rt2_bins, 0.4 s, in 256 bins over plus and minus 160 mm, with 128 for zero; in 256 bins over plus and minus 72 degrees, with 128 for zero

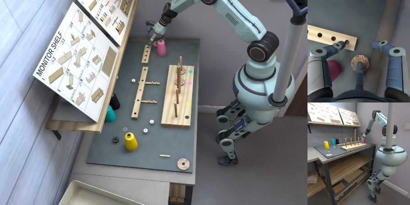R 577 -330 914, 53 8 -85, -26 -93 -25, 74, tips 0 -45 146, 39 22 146, -37 26 146. Base. Camera 400 1064 2053, 9 -61 -79, -100 -6 -8

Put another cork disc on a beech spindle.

0 124 133 128 128 128 128 102 128 128 128 128 128 128 127 126 128 128 128 128
